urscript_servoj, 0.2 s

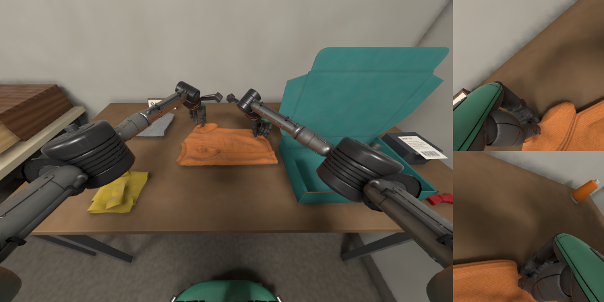R joints 80 9 -67 48 26 -86 82, 701 -139 16, -3 -1 -100, 70 -71 -1, 0, tips 15 39 125, 21 52 126, 4 49 125, -12 47 122, -28 49 109. L joints 87 7 -74 32 54 -53 29, 764 114 32, 0 0 -100, -100 0 0, 0, tips 18 -40 126, 23 -53 127, 9 -51 127, -13 -47 122, -28 -49 109. Torso joints 202. Base. Head 0 35. Camera 163 0 451, 70 0 -71, 0 -100 0
servoj([1.3925, 0.1579, -1.1758, 0.8412, 0.4576, -1.4977, 1.4229]) # right
rq_move(255) # right
set_thumb([0.015, 0.039, 0.125]) # right
set_index([0.021, 0.052, 0.126]) # right
set_middle([0.004, 0.049, 0.125]) # right
set_ring([-0.012, 0.047, 0.122]) # right
set_little([-0.028, 0.049, 0.109]) # right
servoj([1.5176, 0.1304, -1.2903, 0.5556, 0.9369, -0.9216, 0.5130]) # left
rq_move(255) # left
set_thumb([0.018, -0.040, 0.126]) # left
set_index([0.023, -0.053, 0.127]) # left
set_middle([0.009, -0.051, 0.127]) # left
set_ring([-0.013, -0.047, 0.122]) # left
set_little([-0.028, -0.049, 0.109]) # left
set_torso([0.202])
set_base([0.000, 0.000, 0.0000])
set_head([-0.0015, 0.6185])

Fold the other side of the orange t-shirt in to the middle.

servoj([1.3905, 0.1535, -1.1780, 0.8303, 0.4567, -1.4911, 1.4224]) # right
set_thumb([0.019, 0.072, 0.109]) # right
set_index([0.019, 0.033, 0.117]) # right
set_middle([0.005, 0.040, 0.120]) # right
set_ring([-0.012, 0.048, 0.121]) # right
set_little([-0.027, 0.049, 0.109]) # right
servoj([1.5192, 0.1221, -1.2887, 0.5394, 0.9401, -0.9181, 0.5046]) # left
set_thumb([0.019, -0.075, 0.108]) # left
set_index([0.019, -0.033, 0.117]) # left
set_middle([0.005, -0.038, 0.120]) # left
set_little([-0.028, -0.050, 0.109]) # left
